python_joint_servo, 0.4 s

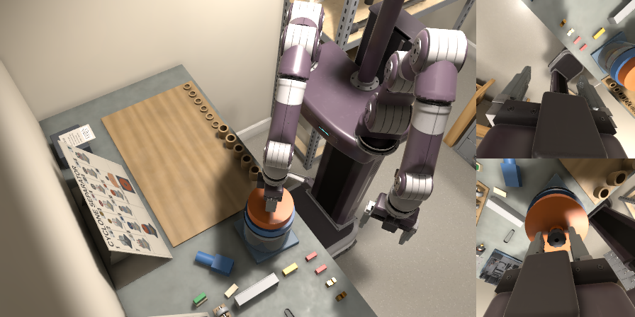R joints -46 38 24 69 0 49 83, 399 157 247, 0 0 -100, -62 -79 0, 50. L joints 52 3 17 125 0 34 -20, 234 411 320, 0 1 -100, 53 -85 0, 94. Torso joints 849. Base. Camera 805 601 1313, -31 -47 -82, -85 53 1
right.servo_j([-0.795, 0.663, 0.413, 1.207, 0.002, 0.854, 1.456])
right.gripper.move(0.050)
left.servo_j([0.906, 0.051, 0.303, 2.180, -0.002, 0.599, -0.347])
left.gripper.move(0.094)
torso.move(0.849)
base.move(0.000, 0.000, 0.000)

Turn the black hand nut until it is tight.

right.servo_j([-0.796, 0.674, 0.408, 1.196, 0.004, 0.862, 0.603])
